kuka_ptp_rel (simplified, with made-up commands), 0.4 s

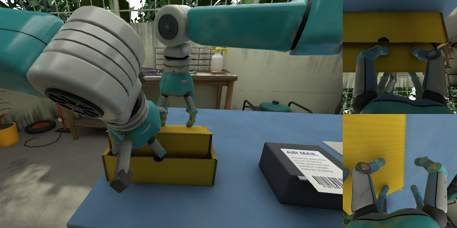R joints 78 14 -61 64 62 -89 110, 556 -13 115, 21 -1 -98, 64 -75 15, 82, tips 0 -48 123, 47 0 123, 0 48 123, -47 0 123. L joints 75 31 -84 119 29 -92 58, 453 56 110, 70 -4 -71, -46 73 -50, 65, tips 0 39 123, 40 0 123, 0 -39 123, -39 0 123. Torso joints 465. Base. Head 0 22. Camera 169 0 276, 93 0 -38, 0 -100 0

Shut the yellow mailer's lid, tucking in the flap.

R: PTP_REL {A1 -0.03, A2 -0.06, A3 -0.02, A4 0.02, A5 -0.04, A6 0.00, A7 0.07}
R: GRIP(85.9)
R: SET_thumb({thumb_x 0.0, thumb_y -1.0, thumb_z -0.5})
R: SET_ring({ring_x -0.2, ring_y 0.0, ring_z 1.1})
L: PTP_REL {A1 -0.14, A2 -0.04, A3 -0.11, A4 0.23, A5 -0.19, A6 -0.19, A7 0.18}
L: GRIP(64.5)
